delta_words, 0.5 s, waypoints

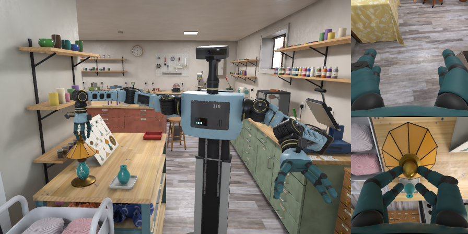R -500 372 1195, 0 100 0, 6 0 100, 23, tips 18 -19 132, 19 21 131, -19 19 131, -19 -19 131. L 349 331 562, -12 57 -81, -99 0 15, 112, tips 19 66 131, 19 -66 131, -19 -66 131, -19 66 131. Base. Camera 1441, 0 21 98, 100 -1 0

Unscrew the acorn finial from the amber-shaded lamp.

R left 1 near 5 cw 14 close 19t500521491i500469485m500471486r500530486 L right 0t500500500i500500500r500500500
